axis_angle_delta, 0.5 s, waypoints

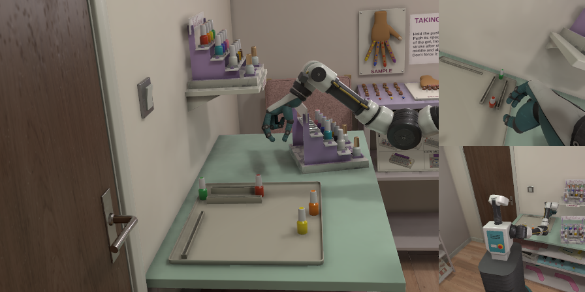R 668 -396 173, 9 33 -94, 96 -28 0, 22, tips 15 28 125, 24 65 126, 6 66 126, -10 40 66, -21 40 59. Base. Camera 831 1219 691, 1 -95 -31, -100 2 -8

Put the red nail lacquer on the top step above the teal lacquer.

position: 7.1 4.7 -7.2; rotation: -0.02 0.01 -1.00 10.9; gripper: 2.3; thumb: 0.0 0.0 0.0; index: 0.0 0.0 0.0; middle: 0.0 0.0 0.0; ring: 0.0 0.0 0.0; little: 0.0 0.0 0.0
base: 0.0 0.0 0.0
